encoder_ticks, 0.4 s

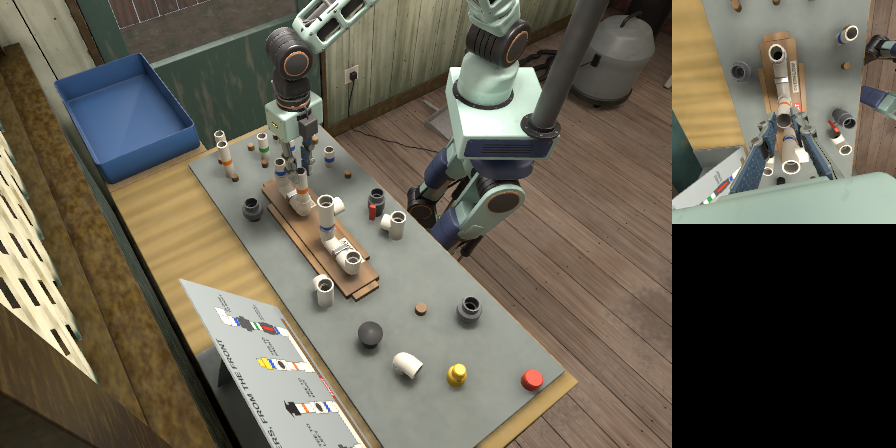R joints -42 30 -13 93 8 57 73, 469 281 186, 1 1 -100, -73 -69 -1, 25. Torso joints 415. Base. Camera 362 1001 926, 3 -61 -79, -100 -3 -1
1565,2390,1897,3109,2139,2697,2881,25,415,0,0,2048

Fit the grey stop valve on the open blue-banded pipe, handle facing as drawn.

1566,2391,1897,3106,2138,2706,2881,47,415,0,0,2048
